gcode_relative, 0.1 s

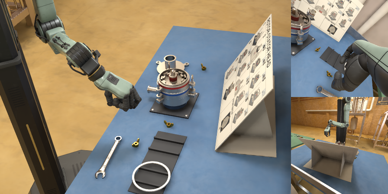R 252 -353 167, 1 1 -100, 80 -60 0, 16, tips 22 31 129, 23 81 130, 8 52 90, -14 49 79. Base. Camera 56 -1491 1110, 19 76 -62, 95 -31 -9

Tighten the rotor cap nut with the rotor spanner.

G91 G1 X-17.2 Y-10.0 Z-12.4 A0.0 B0.0 C0.0 S14.4
M100 (thumb) -0.5 -4.5 1.4
M100 (index) -1.9 7.9 2.9
M100 (middle) 0.0 1.0 3.0
M100 (ring) 0.0 0.0 3.0
